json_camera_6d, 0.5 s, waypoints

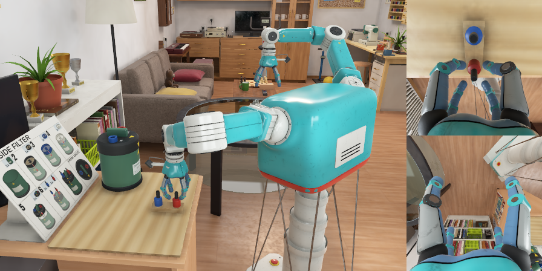R 305 -257 1602, 0 93 37, -77 24 -59, 126, tips 0 -73 123, 72 0 123, 0 72 123, -72 0 123. L -92 195 1137, 0 93 37, -63 -29 72, 45, tips 0 29 123, 28 0 123, 0 -29 123, -29 0 123. Base. Camera 685, 0 -93 -38
{"right": {"position": [0.305, -0.257, 1.602], "rotation": [0.643, 0.285, -0.711, -0.766, 0.243, -0.595], "gripper": 0.126, "thumb": [0.000, -0.073, 0.123], "index": [0.072, 0.000, 0.123], "middle": [0.000, 0.072, 0.123], "ring": [-0.072, 0.000, 0.123]}, "left": {"position": [-0.092, 0.195, 1.137], "rotation": [-0.779, 0.234, -0.582, -0.627, -0.289, 0.723], "gripper": 0.045, "thumb": [0.000, 0.029, 0.123], "index": [0.028, 0.000, 0.123], "middle": [0.000, -0.029, 0.123], "ring": [-0.029, 0.000, 0.123]}, "base": [0.000, 0.000, 0.000]}

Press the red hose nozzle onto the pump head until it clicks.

{"right": {"position": [0.305, -0.257, 1.602], "rotation": [0.643, 0.285, -0.711, -0.766, 0.243, -0.595], "gripper": 0.126, "thumb": [0.000, -0.073, 0.123], "index": [0.072, 0.000, 0.123], "middle": [0.000, 0.072, 0.123], "ring": [-0.072, 0.000, 0.123]}, "left": {"position": [-0.092, 0.224, 1.149], "rotation": [-0.779, 0.234, -0.581, -0.627, -0.290, 0.723], "gripper": 0.045, "thumb": [0.000, 0.030, 0.123], "index": [0.029, 0.000, 0.123], "middle": [0.000, -0.030, 0.123], "ring": [-0.029, 0.000, 0.123]}, "base": [0.000, 0.000, 0.000]}
